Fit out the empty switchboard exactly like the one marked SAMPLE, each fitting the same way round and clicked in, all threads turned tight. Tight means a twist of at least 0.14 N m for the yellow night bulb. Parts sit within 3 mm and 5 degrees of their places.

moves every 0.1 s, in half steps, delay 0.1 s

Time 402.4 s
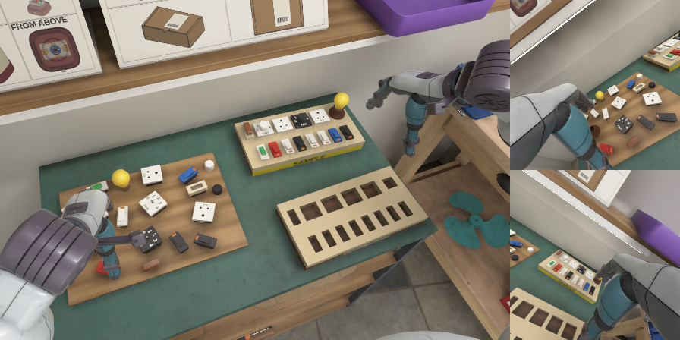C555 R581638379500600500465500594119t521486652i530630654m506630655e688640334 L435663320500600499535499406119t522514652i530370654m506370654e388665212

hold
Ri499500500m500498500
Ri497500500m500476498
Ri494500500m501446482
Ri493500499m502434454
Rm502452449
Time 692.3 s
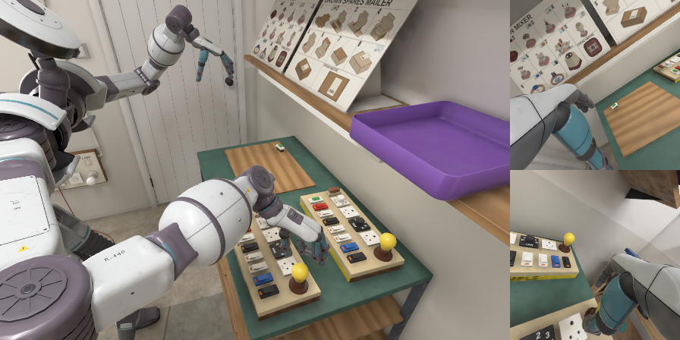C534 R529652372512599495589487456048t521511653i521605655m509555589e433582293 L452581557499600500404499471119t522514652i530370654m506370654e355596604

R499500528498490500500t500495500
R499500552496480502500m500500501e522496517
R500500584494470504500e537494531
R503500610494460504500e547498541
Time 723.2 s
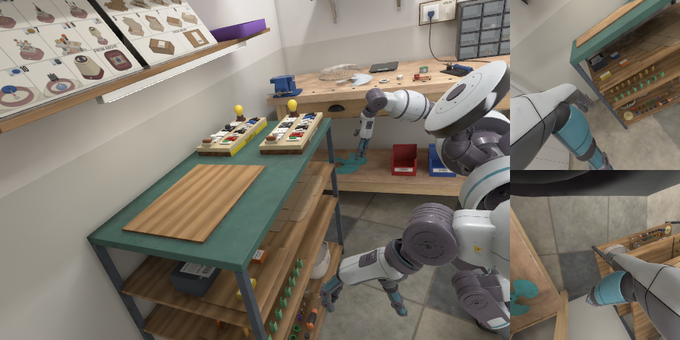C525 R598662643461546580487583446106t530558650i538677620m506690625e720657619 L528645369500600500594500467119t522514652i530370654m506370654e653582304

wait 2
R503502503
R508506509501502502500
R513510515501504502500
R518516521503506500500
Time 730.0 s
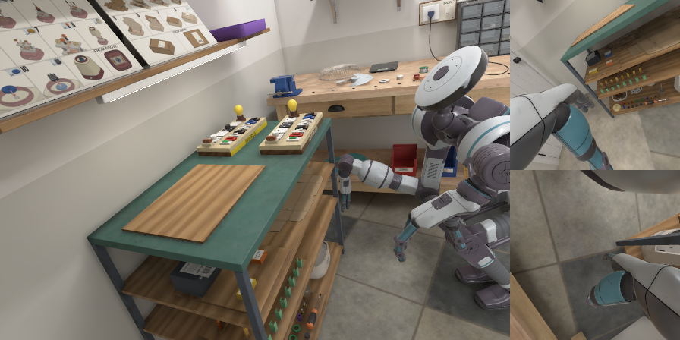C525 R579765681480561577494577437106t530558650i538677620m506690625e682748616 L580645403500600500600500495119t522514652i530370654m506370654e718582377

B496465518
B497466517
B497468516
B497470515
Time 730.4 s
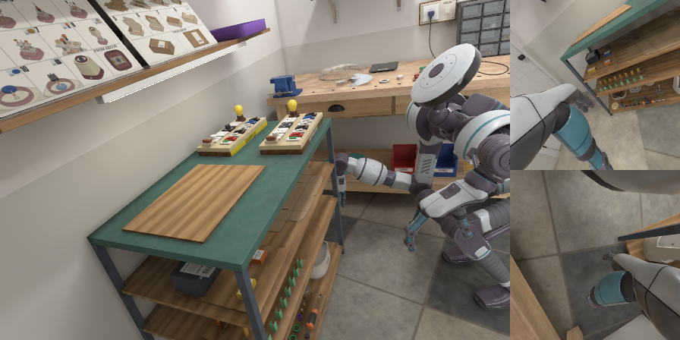C525 R572765689476561576497577437106t530558650i538677620m506690625e679748629 L589645411500600500600500500119t522514652i530370654m506370654e728582392

B497473514
B497475513
B497477512
B498479511
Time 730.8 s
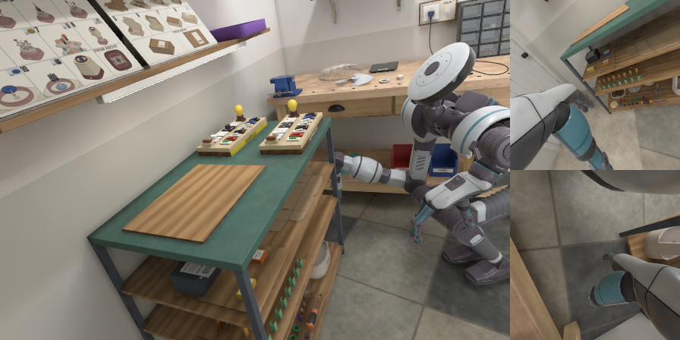C525 R567765694473561575500578437106t530558650i538677620m506690625e676748639 L595645418500600500600500504119t522514652i530370654m506370654e735582405

B498482509
B498484508
B498487506
B499490505
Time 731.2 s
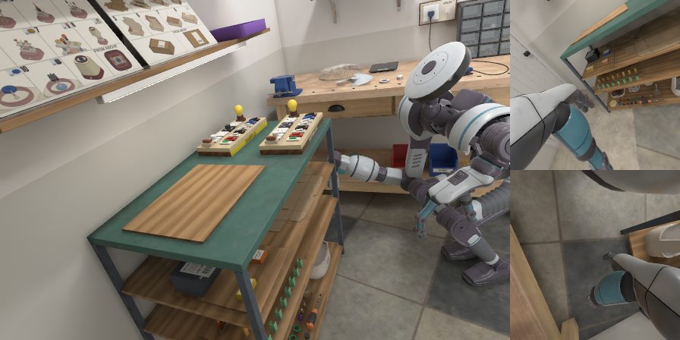C525 R564765698471561574501577437106t530558650i538677620m506690625e674748646 L599645422500600500600500507119t522514652i530370654m506370654e739582413

B499493503
B500496502
B501498501
B505496500
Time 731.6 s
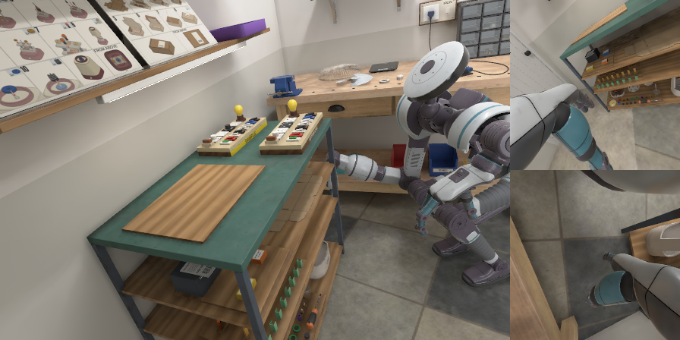C525 R562765700470561573502578437106t530558650i538677620m506690625e673748649 L601645425500600499600500508119t522514652i530370654m506370654e741582417

R500500500499500498500 B513489500
B522482500
B529476500
B534471500
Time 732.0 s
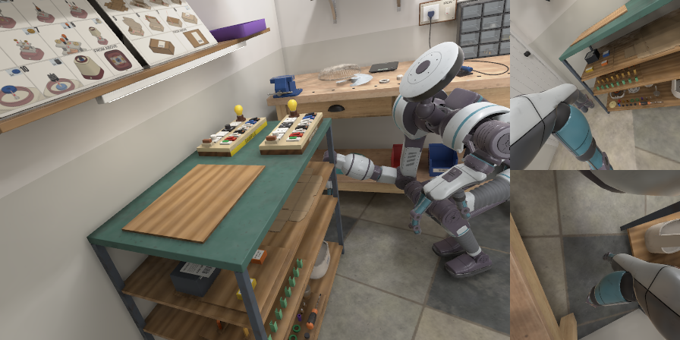C525 R556764703470561573503577437106t530558650i538677620m506690625e667748653 L596645428500600500600501508119t522514652i530370654m506370654e736583421

B538468500
B541466500
B541466500
B540467500
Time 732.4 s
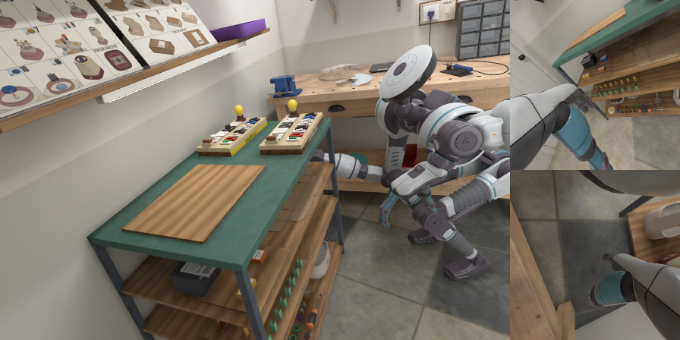C525 R542765713470561573503577436106t530558650i538677620m506690625e650748664 L581645438500600500600500508119t522514652i530370654m506370654e718582432

B537469500
B532473500
B526478500
B519484500
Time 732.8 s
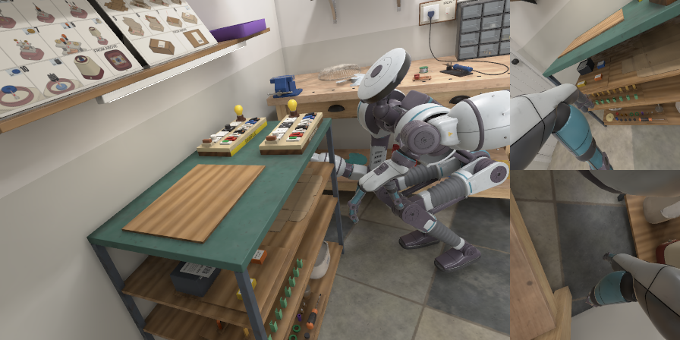C525 R521765726470562573503577436106t530558650i538677620m506690625e632748676 L560645451500600499600500508119t522514652i530370654m506370654e701582443

B511491500
hold
hold
hold
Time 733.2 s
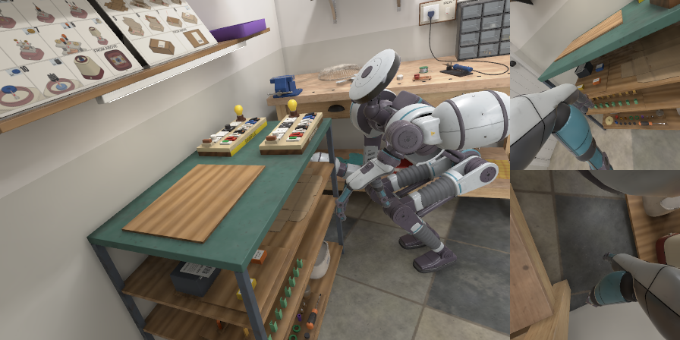C525 R515765730470561573503577436106t530558650i538677620m506690625e626748680 L554645455500600499600500508119t522514652i530370654m506370654e694582447

hold
hold
hold
hold
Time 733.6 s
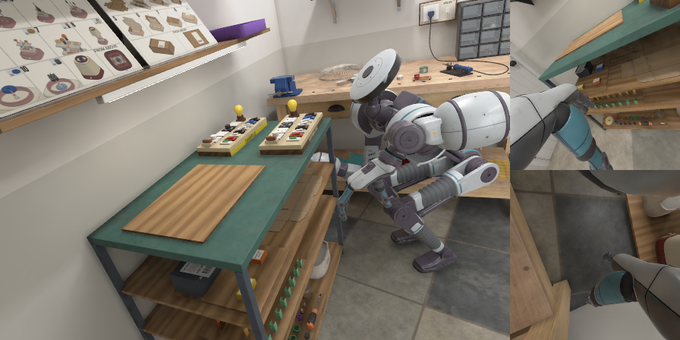C525 R516765730470561573503577436106t530558650i538677620m506690625e627748679 L555645455500600500600500508119t522514652i530370654m506370654e695582447

B502499500
B509493500
B521485501
B532477502
B538472502
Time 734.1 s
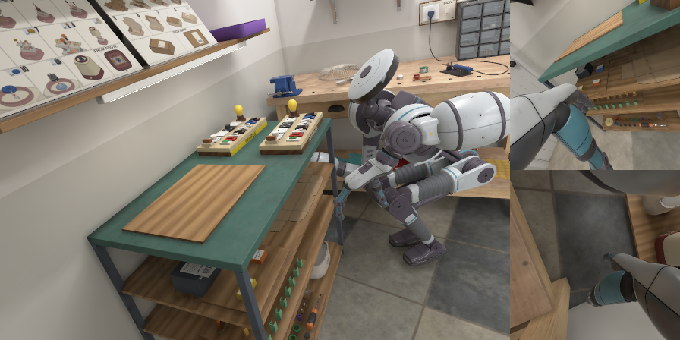C525 R512764732470561573502577437106t530558650i538677620m506690625e622748682 L551645457499600500600501508119t522514652i530370654m506370654e691583449

B538472502
B534476502
B525482501
B512491501
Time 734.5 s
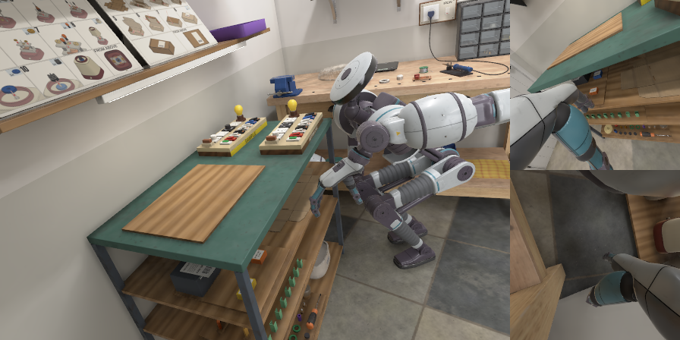C525 R493765741470561573503577436106t530558650i538677620m506690625e605748691 L534645466500600499600500509119t522514652i530370654m506370654e674582459

hold
hold
hold
hold
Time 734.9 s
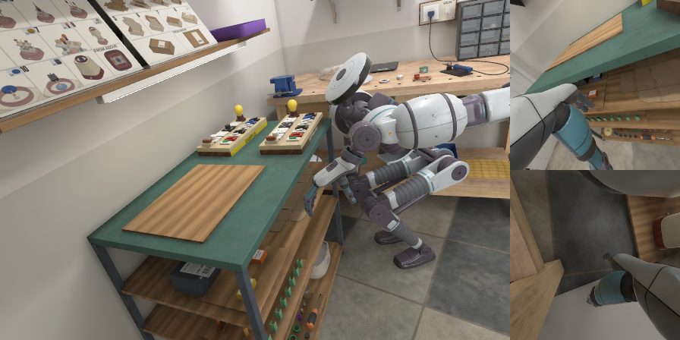C525 R490765742469561573503577436106t530558650i538677620m506690625e601748693 L532645467500600500600500509119t522514652i530370654m506370654e671582461

hold
hold
R497524518514504498500
R493548535527506495500
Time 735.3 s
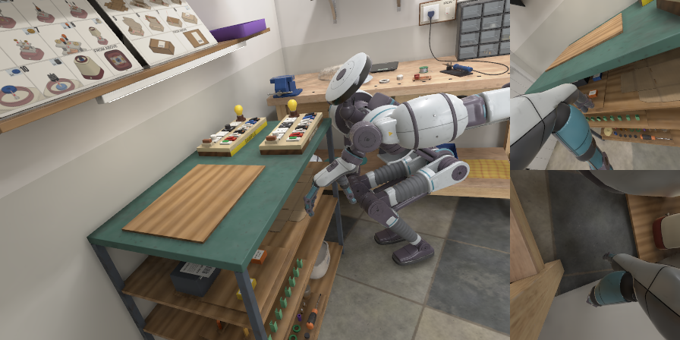C525 R490765742469561573503577436106t530558650i538677620m506690625e601748693 L532645467500600500600500509119t522514652i530370654m506370654e672582461

R494558539533506492500e509498508
R496552538533506492500e503498503
R496550535533508495500
R495546534533508495500
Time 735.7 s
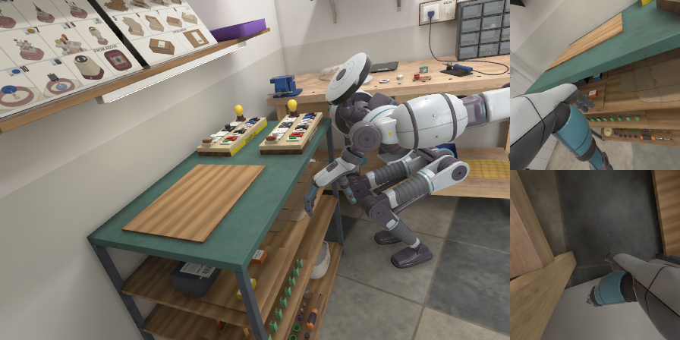C525 R489775751476545586504589455106t530558650i538677619m506690625e602748695 L532645467500600500600500509119t522514652i530370654m506370654e672582461

R495542528532508494500
R495536525532506494500
R497534524534506494500
R497532521534506494500
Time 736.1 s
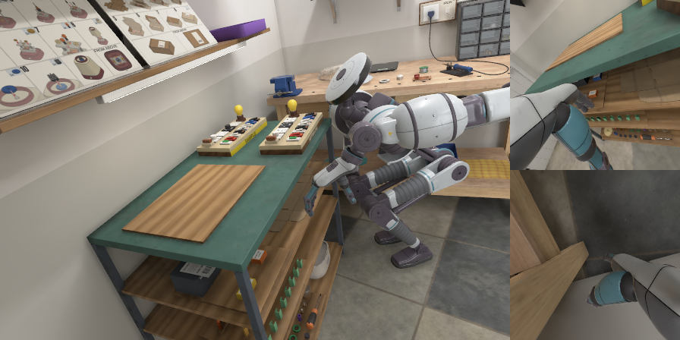C525 R488783758483524596506597477106t530558650i538677619m506690625e600747696 L532645467500600500600500509119t522514652i530370654m506370654e671582461

R495530515532506494500
R495526512532508494500
R494524508532508494500e465504488
R494522505532506494500e464504486
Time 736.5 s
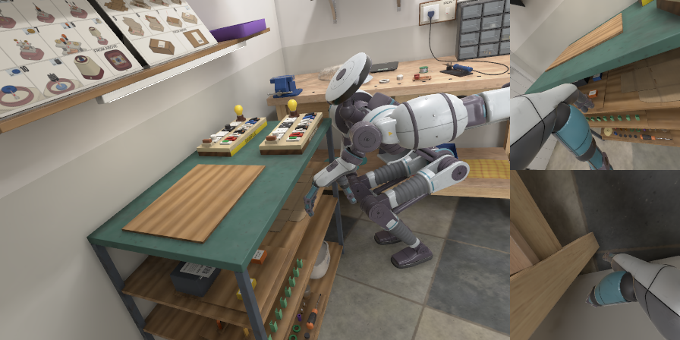C525 R487788762489500599510599501106t530558650i538677619m506690625e595747696 L532645467500600499600500509119t522514652i530370654m506370654e671582461

R494522500532506494500
R493518495533508495500
R492518491533508495500
R492518488532506494500
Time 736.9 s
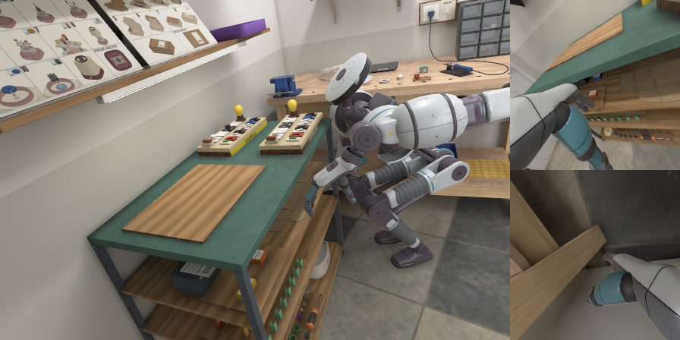C525 R486791763494476597515596524106t530558650i538677619m506690625e586747693 L532645467500600499600500509119t522514652i530370654m506370654e671582461

R491516484532506494500
R491514481529508494500
R494508487517504496500
hold
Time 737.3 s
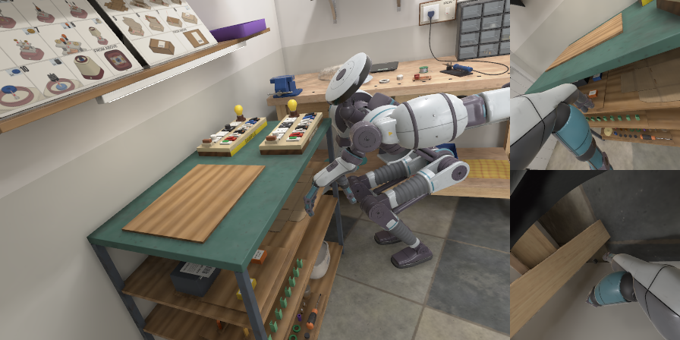C525 R485794759498454589521586546106t530558650i538677619m506690625e574746689 L532645467500600499600500509119t522514652i530370654m506370654e671582461

R502498499500500500500
hold
R500502500
hold
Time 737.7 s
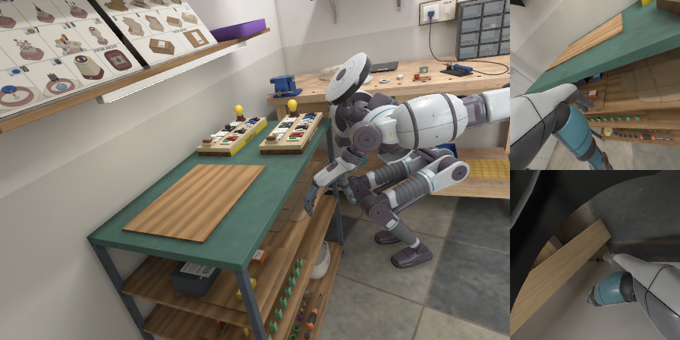C525 R484794758498451587522585548106t530558650i538677619m506690625e572746689 L532645467500600500600500509119t522514652i530370654m506370654e672582461

R500500503
R505500515503502503500
R511502531505504503500
R512504538507504505500
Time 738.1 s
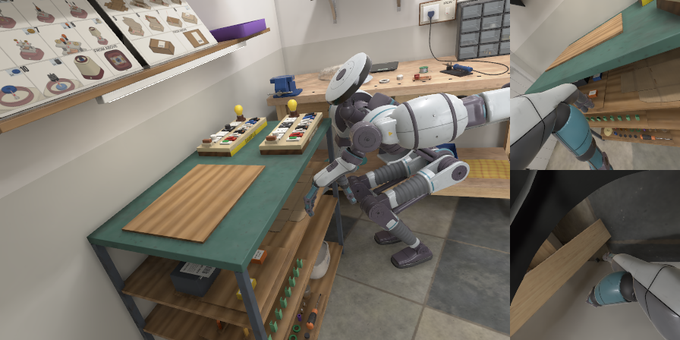C525 R485794760499451587522585548106t530558650i538677619m506690625e572746689 L532645467500600500600500509119t522514652i530370654m506370654e672582461

R510506536507504505500
R512506535507504505500
R513504536507504505500
R512504538505504503500
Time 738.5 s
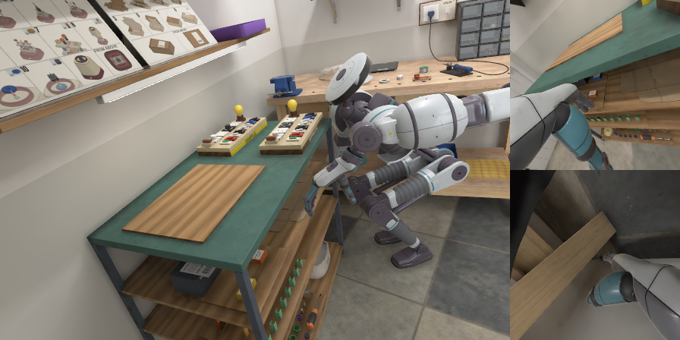C525 R488795767503446584520583552106t530558650i538677619m506690625e569744692 L532645467500600500600500509119t522514652i530370654m506370654e672582461

R510504536505504503500
R510504536505504506500
R510506533504502505500
R508504522503502503500
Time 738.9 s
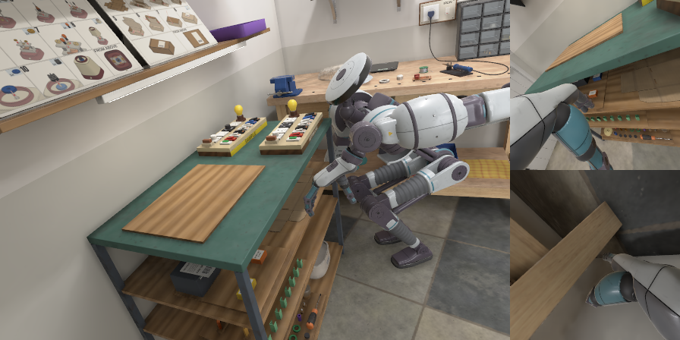C525 R490795775508442581519581556106t530558650i538677619m506690625e564742695 L532645467500600500600500509119t522514652i530370654m506370654e672582461

hold
R500498500500500500500
hold
hold
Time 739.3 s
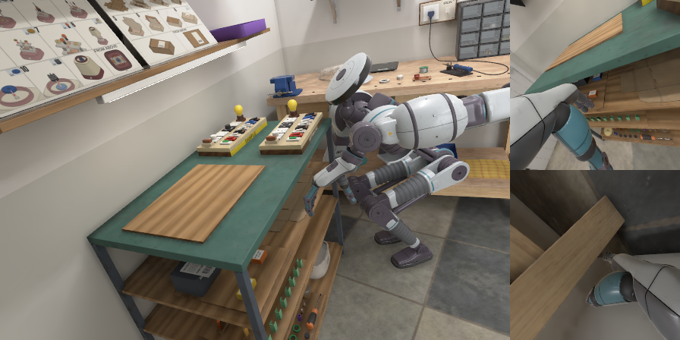C525 R491796778509441580519580557106t530558650i538677619m506690625e563741696 L532645467500600500600500509119t522514652i530370654m506370654e672582461

hold
R500500503
R501502507
R504502510
R505502509498500501500
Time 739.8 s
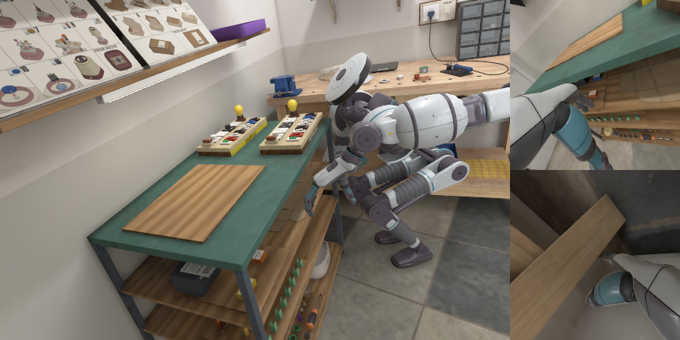C525 R491796779509441580519580557106t530558650i538677619m506690625e563741696 L532645467500600500600500509119t522514652i530370654m506370654e672582461

R506502510
R504502510500500503500
R504500510
R504500510
